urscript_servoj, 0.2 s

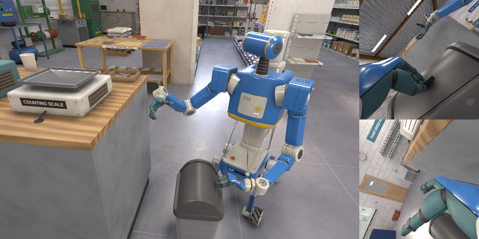R joints 7 40 26 110 -89 60 -105, 560 -330 817, 32 94 12, 89 -26 -36, 96, tips 15 -12 123, 21 106 124, 4 106 125. L joints 3 12 -17 83 114 -45 -104, 518 7 453, 42 -71 -57, -30 49 -82, 2, tips 15 -37 125, 21 -54 127, 4 -55 126. Torso joints 287. Base. Camera 1345 313 1314, -72 -50 -48, -58 82 2
servoj([0.1297, 0.6952, 0.4560, 1.9222, -1.5499, 1.0446, -1.8374]) # right
rq_move(0) # right
set_thumb([0.015, -0.012, 0.123]) # right
set_index([0.021, 0.106, 0.124]) # right
set_middle([0.004, 0.106, 0.125]) # right
servoj([0.0497, 0.2068, -0.2921, 1.4415, 1.9843, -0.7799, -1.8069]) # left
rq_move(248) # left
set_thumb([0.015, -0.037, 0.125]) # left
set_index([0.021, -0.054, 0.127]) # left
set_middle([0.004, -0.055, 0.126]) # left
set_torso([0.287])
set_base([0.000, 0.000, 0.0000])

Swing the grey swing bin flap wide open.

servoj([0.1296, 0.6952, 0.4561, 1.9231, -1.5503, 1.0445, -1.8368]) # right
servoj([0.0487, 0.2438, -0.3209, 1.4962, 1.9376, -0.7333, -1.7328]) # left
rq_move(255) # left
set_thumb([0.015, -0.041, 0.124]) # left
set_index([0.021, -0.048, 0.125]) # left
set_middle([0.004, -0.053, 0.125]) # left
